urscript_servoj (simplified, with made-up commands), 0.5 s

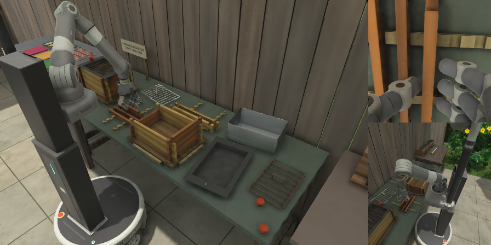R joints -47 53 -46 130 70 41 -67, 442 25 69, -1 0 -100, 99 -12 0, 22, tips 0 -24 176, 30 21 178, 0 21 178, -30 22 178. Torso joints 827. Base. Camera -533 -1165 1016, 64 49 -59, 58 -81 -4
servoj([-0.8142, 0.9301, -0.8005, 2.2769, 1.2154, 0.7238, -1.1728])
rq_move(219)
set_thumb([0.000, -0.024, 0.176])
set_index([0.030, 0.021, 0.178])
set_middle([0.000, 0.021, 0.178])
set_ring([-0.030, 0.022, 0.178])
set_torso([0.827])
set_base([0.000, 0.000, 0.0000])

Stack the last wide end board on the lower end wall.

servoj([-0.8105, 0.9312, -0.7972, 2.2773, 1.2234, 0.7210, -1.1798])
rq_move(235)
set_thumb([0.000, -0.020, 0.176])
set_index([0.030, 0.016, 0.178])
set_middle([0.000, 0.016, 0.178])
set_ring([-0.030, 0.016, 0.178])
set_base([0.000, 0.000, 0.0001])
